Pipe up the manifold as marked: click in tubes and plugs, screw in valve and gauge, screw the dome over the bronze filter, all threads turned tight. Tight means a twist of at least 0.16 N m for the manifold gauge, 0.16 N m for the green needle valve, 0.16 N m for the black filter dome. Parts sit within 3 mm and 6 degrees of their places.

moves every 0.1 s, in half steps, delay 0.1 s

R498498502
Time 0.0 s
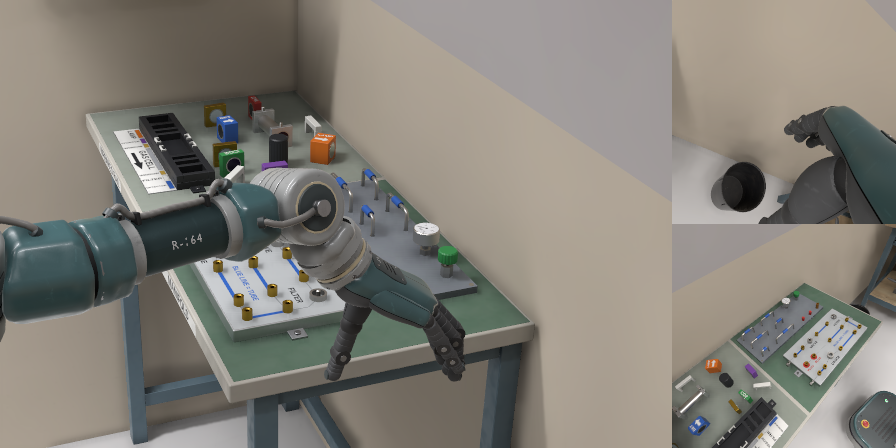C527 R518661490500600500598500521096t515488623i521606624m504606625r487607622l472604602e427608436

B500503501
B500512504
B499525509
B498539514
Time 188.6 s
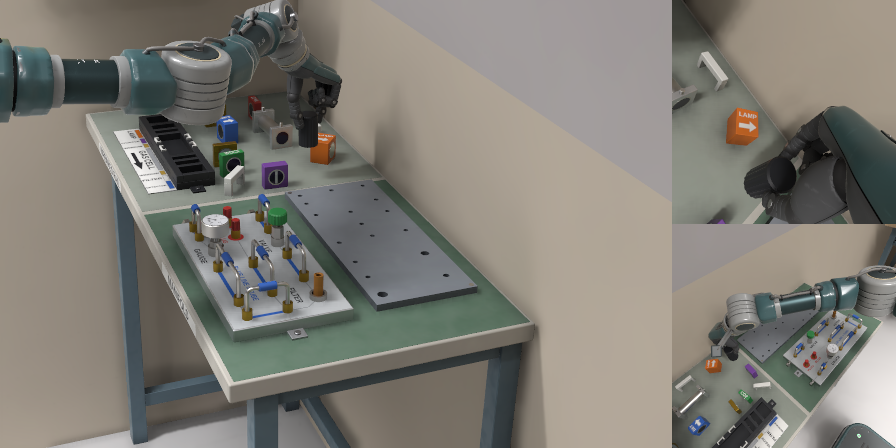C527 R495683715500600499570500571018t515523624i515567625m506544568r491540561l480539555e455633617

R502496418500460502500
R500498419500460502500m500500497r500501498l500501498
R500500419500460502500
R502500420500462502500m500501498r500501499l500501499
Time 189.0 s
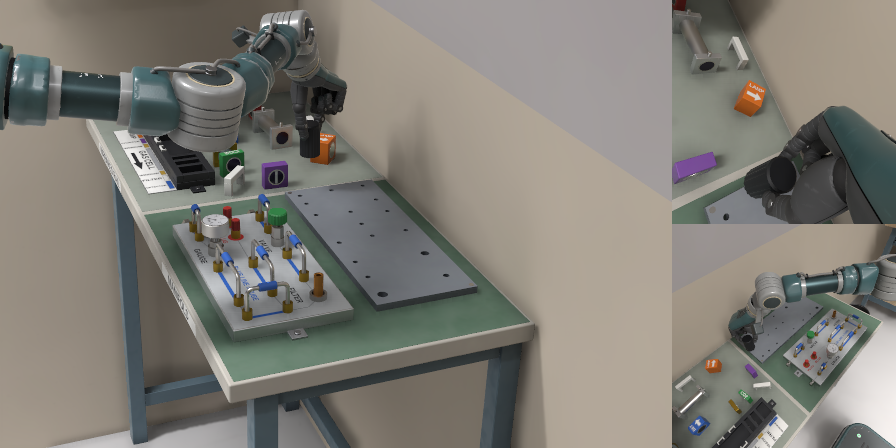C527 R496682698500600499548501588018t515523624i515567625m506544565r490540558l479540552e461635598

R502500420500462502500
R500500421500460500500r499501499e500506437
R500498421500460500500
R502498420500460500500
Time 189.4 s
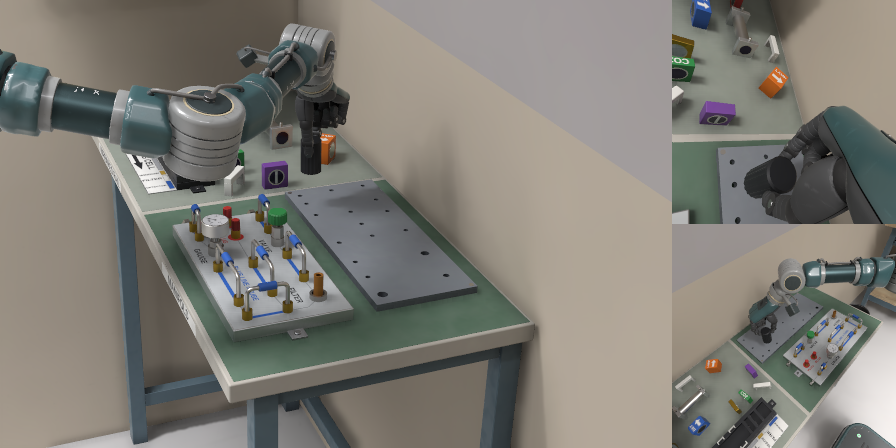C527 R497682681500600500521500598018t515523624i515567625m506545563r490541557l478541551e461637582

R502500420500460502500r500502499l500501500
R502498422500460502500
R500500421500462500500
R502498420500462500500
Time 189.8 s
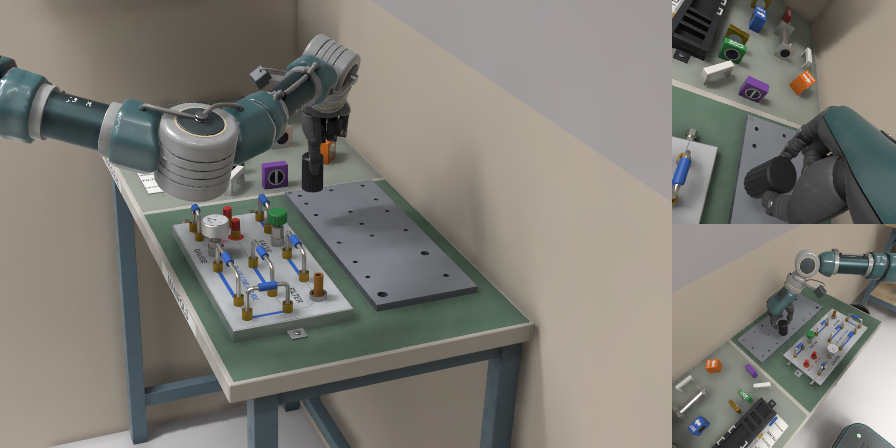C527 R498682664500600500493500600018t515523624i515567625m506545563r490543556l478542551e460639571

R500498419498460500500
R502498420498460502500e495492475
R502498422500460502500
R502498420500462500500
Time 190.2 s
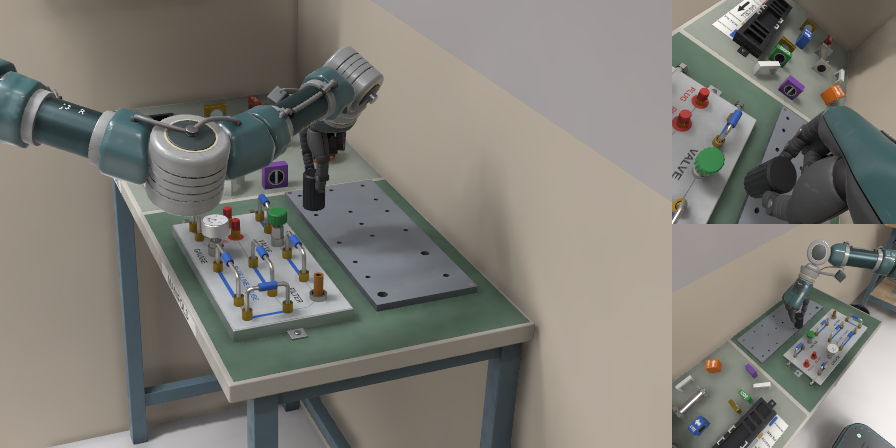C527 R498682647500600500465500594018t515523624i515567625m506545563r490543556l478542551e458639564

R500500421500460500500
R502498420498460500500
R502498422498462500500
R502496422498462500500
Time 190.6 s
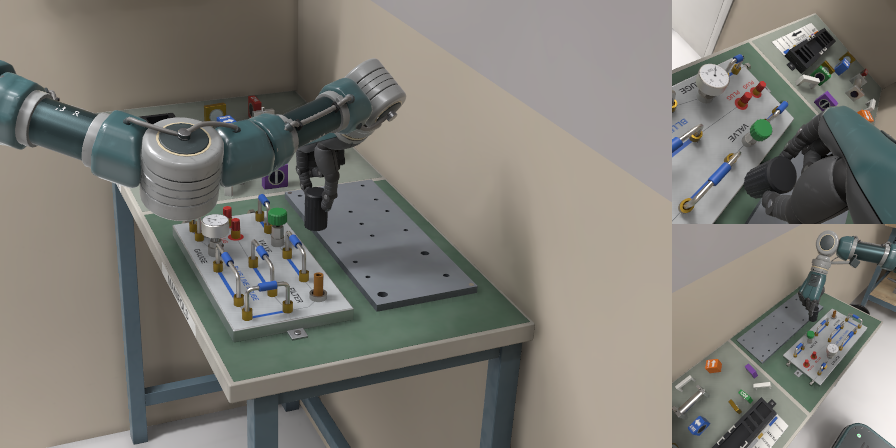C527 R499682630500600500440500580018t515523624i515567625m506545563r490543556l478542551e457639559

R500498419500462502500t501516496i502486496e498488488
R501500415500474502500t501517496i502484496e491490475
R501504411498486500500t502518495i503483495e486494464
R501512432e489500472
